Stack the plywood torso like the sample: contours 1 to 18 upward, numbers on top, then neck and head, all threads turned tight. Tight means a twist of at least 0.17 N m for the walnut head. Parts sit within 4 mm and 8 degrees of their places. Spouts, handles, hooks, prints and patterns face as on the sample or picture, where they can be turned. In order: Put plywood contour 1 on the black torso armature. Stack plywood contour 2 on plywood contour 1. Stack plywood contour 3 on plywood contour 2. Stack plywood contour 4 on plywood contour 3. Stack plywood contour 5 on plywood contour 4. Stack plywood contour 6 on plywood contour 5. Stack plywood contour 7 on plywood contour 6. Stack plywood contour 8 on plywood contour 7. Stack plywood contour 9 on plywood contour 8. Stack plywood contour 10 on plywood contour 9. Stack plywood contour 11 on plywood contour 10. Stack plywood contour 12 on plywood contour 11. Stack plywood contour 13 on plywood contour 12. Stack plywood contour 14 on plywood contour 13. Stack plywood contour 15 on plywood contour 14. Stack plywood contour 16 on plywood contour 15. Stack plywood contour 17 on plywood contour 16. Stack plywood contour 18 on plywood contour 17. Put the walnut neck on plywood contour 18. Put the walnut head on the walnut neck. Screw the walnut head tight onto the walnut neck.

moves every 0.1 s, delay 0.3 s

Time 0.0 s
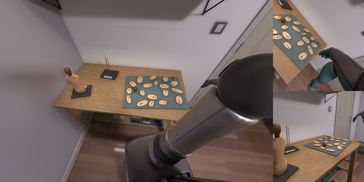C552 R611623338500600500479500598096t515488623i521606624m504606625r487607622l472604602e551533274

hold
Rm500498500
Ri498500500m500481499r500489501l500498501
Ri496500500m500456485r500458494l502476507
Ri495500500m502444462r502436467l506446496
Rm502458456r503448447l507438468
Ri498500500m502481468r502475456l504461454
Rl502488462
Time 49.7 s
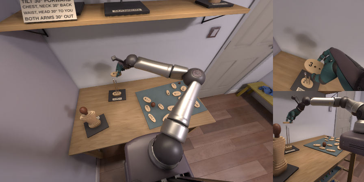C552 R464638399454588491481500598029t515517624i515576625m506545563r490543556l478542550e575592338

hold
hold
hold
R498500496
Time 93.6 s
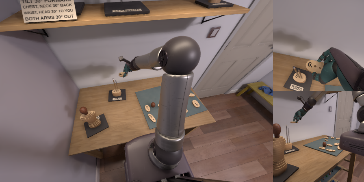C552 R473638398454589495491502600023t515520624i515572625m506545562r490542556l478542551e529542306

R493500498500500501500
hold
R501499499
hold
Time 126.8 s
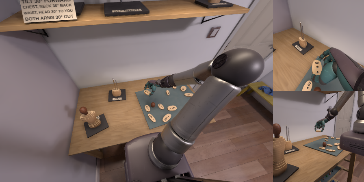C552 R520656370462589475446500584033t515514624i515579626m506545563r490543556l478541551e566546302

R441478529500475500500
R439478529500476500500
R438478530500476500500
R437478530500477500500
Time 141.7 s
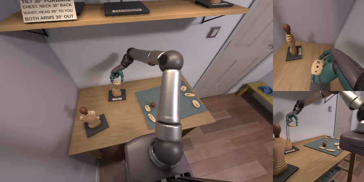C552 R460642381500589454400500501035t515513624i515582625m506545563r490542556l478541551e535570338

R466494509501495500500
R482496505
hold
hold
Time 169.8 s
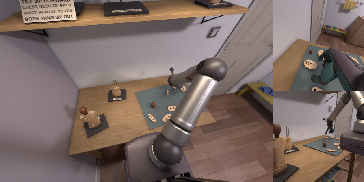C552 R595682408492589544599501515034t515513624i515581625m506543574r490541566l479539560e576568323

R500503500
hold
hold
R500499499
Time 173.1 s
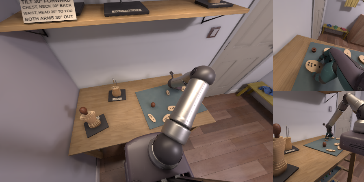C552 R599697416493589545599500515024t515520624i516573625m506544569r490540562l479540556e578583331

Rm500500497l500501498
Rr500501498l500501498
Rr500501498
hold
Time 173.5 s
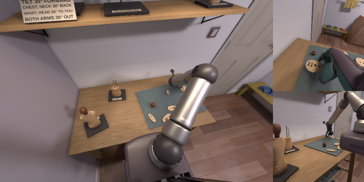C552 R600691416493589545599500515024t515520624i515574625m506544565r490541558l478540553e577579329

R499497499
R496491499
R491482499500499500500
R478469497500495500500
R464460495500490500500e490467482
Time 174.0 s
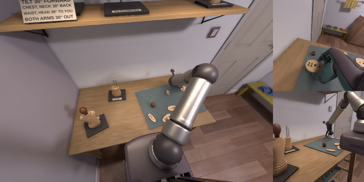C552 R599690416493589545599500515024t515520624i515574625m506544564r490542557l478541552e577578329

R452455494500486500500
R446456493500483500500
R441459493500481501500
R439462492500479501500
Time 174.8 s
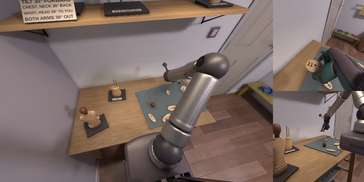C552 R571667413480589541590500544024t515520624i515574625m506544564r490542557l478541552e568558318

R440469493500475501500
R441469494500475501500r500501500
R441470494501475501500
R441471494501475501500
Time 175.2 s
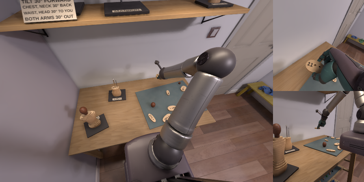C552 R553658411471589536577500564024t515520624i515574625m506544564r490542557l478541552e565552313

R440472493501475501500
R440472493500476501500
R438473493500475501500
R437475493500475501500t501509499i501491499
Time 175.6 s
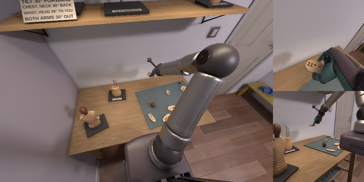C552 R534648409461588527557500582024t515520624i515574625m506544564r490542557l478541552e559546308

R434479493500475501500t501511498i501489498m500501499
R432481493501475501500t501513498i501487498r500501499
R430485492501476501500t501514497i501485497l500501499
R429489491501477500500t501516497i502484497
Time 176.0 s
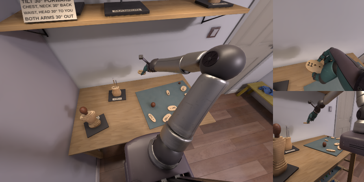C552 R514640407455588515533501594024t515520624i515574626m506544564r490543557l478541552e562546306

R428494490500479500500t501514497i502486497
R428499489500481501500t501509499i502491499e489521533
R432503487500484501500t501508499i501492499
R439505486500487501500
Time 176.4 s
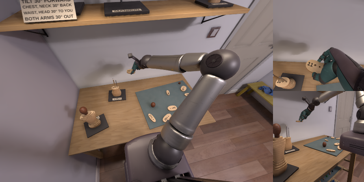C552 R491636404452588504508500600024t515520624i514574625m506545563r490543556l478542551e568553312

R454505487l501500501
R469504490
R484503493
hold
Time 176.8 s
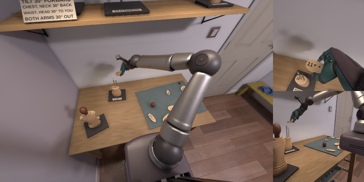C552 R468637399452588494489500599025t515520624i515574626m506545563r490543556l478542551e562560323

hold
hold
hold
hold
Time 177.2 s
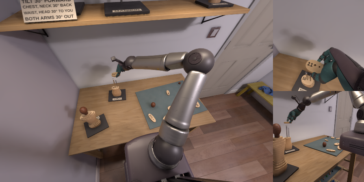C552 R464638398452587494488500599025t515520624i515574626m506545563r490543556l478542551e559559324

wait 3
R499500495
R496500492501499500500
R492501487
R489501484
R488502484
R490503486
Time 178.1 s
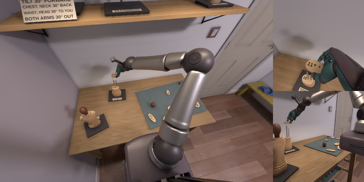C552 R463638397452588494488500599025t515520624i515574626m506545563r490543556l478542551e559558323

R494504490499500500500t499508499r499499501
R496505493
R499506496498500500500
R500507498497499500500
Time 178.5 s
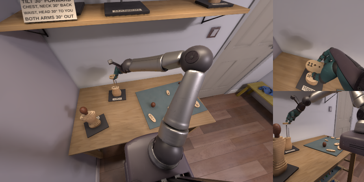C552 R460639392452588494487500599025t515520624i515574626m506545563r490543556l478542551e555555322

R500508500496499500500
R501508501496500500500
R501509501497500499500
R501509500e495502504
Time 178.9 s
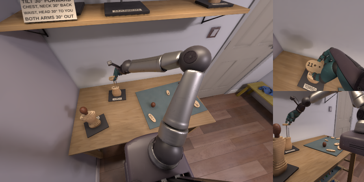C552 R459642391452587491487503599025t514520624i515574626m506545563r489542557l478542552e555557323

R501510499502500500500e487494498
R501510498505500501500t501508499e479487492
R501512497505500501500e477486492
R501514497504500500500e476489494
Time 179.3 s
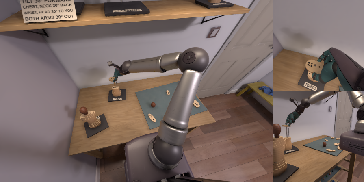C552 R459645391453587489487505599025t514519625i515574626m506545563r489542557l478542552e554558325

R501521498e474494499
R501530498e479503507
R501541498e497522522
R501548498e514539534
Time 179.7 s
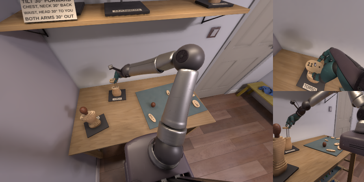C552 R459650391452588493487500599025t515519625i515573626m506545563r489542557l478542552e546554323

R501542499e521543534
R501531499t500507499i501493499e519536526
R501519499t500502500i500498500e513524516
R501511499t500499500i500501500e507515509
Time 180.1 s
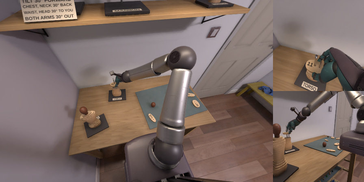C552 R459662391453588493487501599025t515520625i515574626m506545563r489542557l478542552e546559328

Rt500496500i500503500e503508505
Rt500495500i500505500
Rt500486499i500515499m500499505r500500503l500498503
Rt500488500i500512500m500500506r500500504l500499503
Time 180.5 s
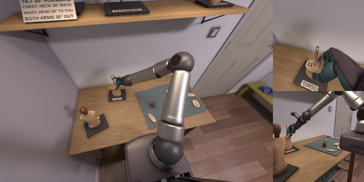C552 R459669391452588494487500599027t515519625i515575626m506545563r489542557l478542552e550568335

Rt500492500i500507500m500500506r500499503l501498505
Rm500500506r500500502l500500503
Rm500499505r501498504
Rm500499504l500500502
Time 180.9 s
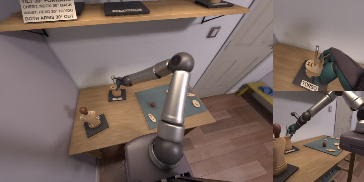C552 R459669391452588494487500599045t515506624i515589626m506545568r490542560l478541554e551569335

R501498500t500493500i500507500r500498503
R508494502r500500502
R518490504
R536488509500501500500l501499501
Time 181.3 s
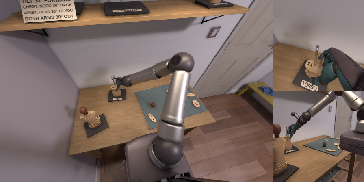C552 R459669391452588494487500599048t515504625i515590626m506544574r490540564l478540558e551569335

R551490512500503501500r500500501
R563496513500506500500
R569503511500508500500
R571508507500511500500
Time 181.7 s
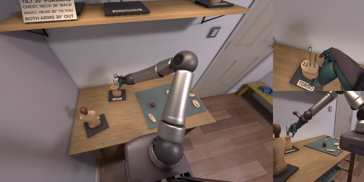C552 R466666393452588494487500599056t515498625i515595626m506544574r490540565l479539559e552566333

R572510504500513500500
R572509501500514500500e552513481
R573508501500514499500e548511478
R573507500500515499500e543509475
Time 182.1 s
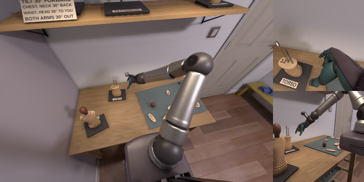C552 R487667397452588498497500600056t515498625i515595626m506544574r490540566l479539559e563565327

R572507500500516499500
R572506500500516499500
R572505501500516499500
R572505501500516499500
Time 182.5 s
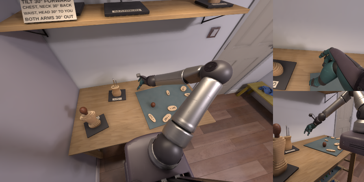C552 R510670398453588506513500599056t515498625i515595626m506544574r490540566l479539559e579568320

R572505502500517499500e524503475
R573505502500517499500e521504477
R573504502500516499500e518503478
R572504502500515500500e514501481
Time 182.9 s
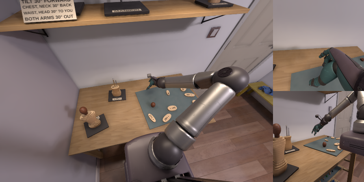C552 R536672399456588515532500595056t515498625i515595626m506544574r490540566l479539559e591570310

R572504503500514500500e511501484
R571505503499513500500e509501487
R572505504499513499500e506501491
R572505504500511499500e504500494
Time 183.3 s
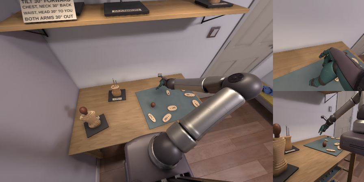C552 R556674400459589522547500589056t515498625i515595626m506544574r490540566l479539559e595570305

R572505504500508499500e501500499
R572506504500505499500
R572507505
R572508506
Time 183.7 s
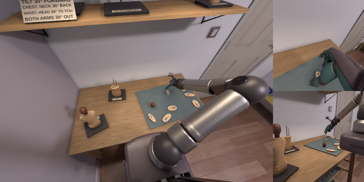C552 R579676402462589526558500582056t515498625i515595626m506544574r490540566l479539559e597571301

R572509506
R570512507
R567515507
R553517506
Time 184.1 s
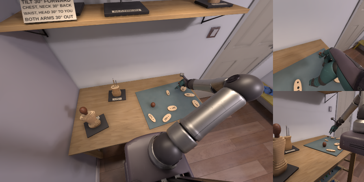C552 R602679404463589527560500580056t515498625i515595626m506544574r490540566l479539559e596571304

R537517505
R520514503
R510510501
hold
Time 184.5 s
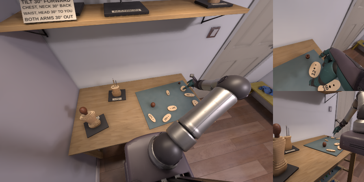C552 R622684407463589527560501580056t515498625i515595626m506544574r490540566l479539559e596578310

hold
hold
hold
hold
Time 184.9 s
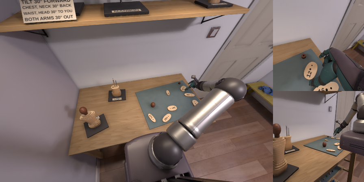C552 R626687407464589527560500580056t515498625i515595626m506544574r490540566l479539559e598584312

hold
R498498499
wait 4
R494506502
R490513504
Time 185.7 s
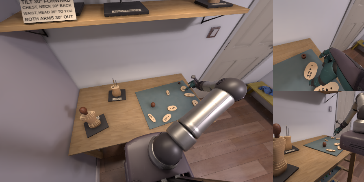C552 R626687407464589527560500580056t515498625i515595626m506544574r490540566l479539559e598583312

R487519506
R488521506
R491520505
R494517504t500505500i500496500
R497513501t500511500i500490500
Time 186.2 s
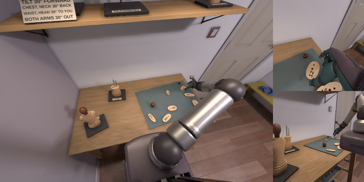C552 R624690409464589527560500580056t515498625i515595626m506544574r490540566l479539559e599586313

R498509500i500490500
R498506499t500501500i501500500
Rt500505500i501496500m500500499r500500499l500500499
Rt500512500i501489500m500500497r500500497l500500497
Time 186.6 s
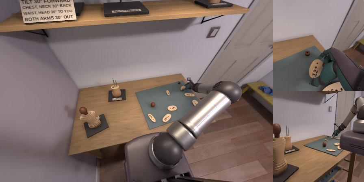C552 R622696410464589527560500580049t515503625i515591626m506544574r490540566l479539559e600591314

Rt500517500i500484500
Rm500500497r500500497
R500499499t500519499i501483499m500500497r500500497l501501498
R500496499m500500497l501501498
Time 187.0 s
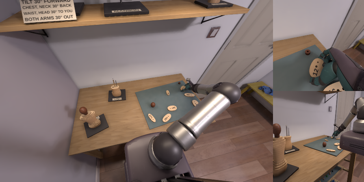C552 R622698410464589527560500580046t516505625i516588626m506544573r490540565l479539558e601592314

R500490499m500500497r500500497l501501498
R499481499m500500497r500500497l500500498
R499474499
R499479499t501518499m500500497r500501497l500500498
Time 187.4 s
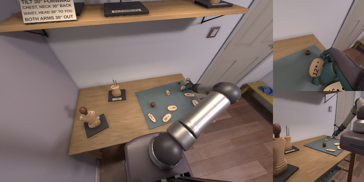C552 R622697410464589527560500580044t515506625i515588626m506544568r491540561l479540555e600591314

hold
hold
R499497499m500501498r499501499l500501499
hold
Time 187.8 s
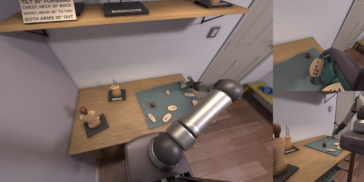C552 R622691410464589527561500580044t515506625i515588626m506544565r491541557l479540552e598586314

hold
R496492498t502518499r500502499l500501499
R491484498500501500500
R476472495500502500500
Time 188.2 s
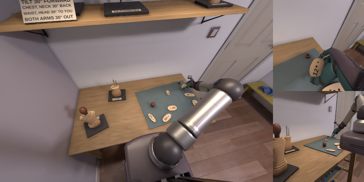C552 R621691410464589527560500580045t515506625i515588626m506545563r490541557l478541551e598586314

R461465493500504500500
R447462490500506500500
R439464488500508500500
R435467487500509500500
